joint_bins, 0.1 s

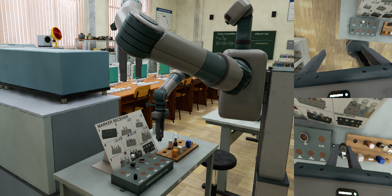R joints 82 39 -111 117 -109 70 -83, 489 -182 149, -1 -1 -100, -24 -97 1, 28. L joints 121 57 -87 118 119 -106 66, 455 300 579, 0 0 -100, 0 -100 0, 128. Torso joints 860. Base. Camera 28 1200 709, 36 -91 -21, -93 -37 2

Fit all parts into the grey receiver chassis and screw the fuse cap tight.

126 116 130 120 130 129 131 35 128 128 128 128 128 128 128 255 128 128 128 128
